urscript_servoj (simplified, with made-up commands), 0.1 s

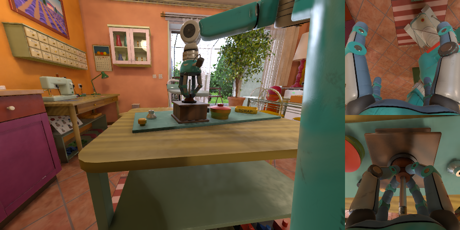R joints 114 95 -107 104 109 -83 14, 433 -450 892, -1 -1 -100, 98 21 -1, 16, tips 0 -15 122, 16 0 123, 0 15 123, -14 0 123. L joints 146 39 -90 58 -43 115 -33, 411 84 1206, 0 0 -100, 0 -100 0, 126, tips 0 73 123, 73 0 123, 0 -73 123, -73 0 123. Torso joints 281. Base. Head -45 14. Camera 146 -66 925, 69 -69 -24, -71 -71 0
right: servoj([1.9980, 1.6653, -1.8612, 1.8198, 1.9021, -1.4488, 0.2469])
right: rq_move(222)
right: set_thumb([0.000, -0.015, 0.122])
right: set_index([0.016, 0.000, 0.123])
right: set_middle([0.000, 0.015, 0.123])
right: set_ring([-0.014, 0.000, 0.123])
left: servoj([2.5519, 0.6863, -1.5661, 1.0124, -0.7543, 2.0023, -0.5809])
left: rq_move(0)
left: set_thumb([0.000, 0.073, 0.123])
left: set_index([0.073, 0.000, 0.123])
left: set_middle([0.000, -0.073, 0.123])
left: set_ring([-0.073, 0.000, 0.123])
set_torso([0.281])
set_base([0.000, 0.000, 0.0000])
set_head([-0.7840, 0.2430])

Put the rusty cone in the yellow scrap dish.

right: servoj([2.0036, 1.6646, -1.8561, 1.8177, 1.9054, -1.4590, 0.2487])
right: rq_move(252)
right: set_thumb([0.000, 0.003, 0.111])
right: set_index([-0.013, 0.000, 0.104])
right: set_middle([0.000, -0.013, 0.105])
right: set_ring([0.013, 0.000, 0.104])
left: servoj([2.5521, 0.6877, -1.5660, 1.0145, -0.7540, 2.0018, -0.5801])
set_base([0.000, 0.000, 0.0004])
